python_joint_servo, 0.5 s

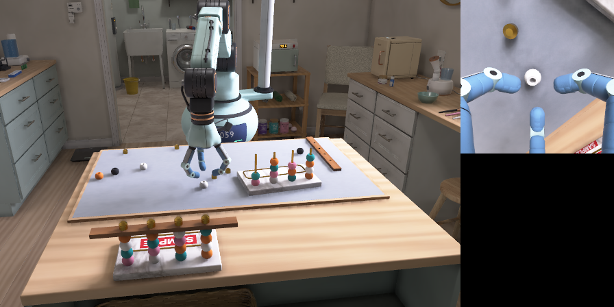R joints 21 53 63 2 60 -18, 605 -229 52, 1 0 -100, 100 -6 1, 40, tips 0 -28 133, 24 14 133, -24 14 133. Torso joints 317. Base. Camera 1562 -448 516, -88 27 -38, 30 95 -1
arm.servo_j([0.362, 0.916, 1.094, 0.037, 1.053, -0.320])
arm.gripper.move(0.040)
arm.move_thumb(0.000, -0.028, 0.133)
arm.move_index(0.024, 0.014, 0.133)
arm.move_middle(-0.024, 0.014, 0.133)
torso.move(0.317)
base.move(0.000, 0.000, 0.000)

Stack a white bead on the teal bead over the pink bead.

arm.servo_j([0.364, 0.929, 1.107, 0.036, 1.025, -0.322])
arm.gripper.move(0.041)
arm.move_thumb(0.000, -0.029, 0.133)
arm.move_index(0.025, 0.014, 0.133)
arm.move_middle(-0.025, 0.014, 0.133)
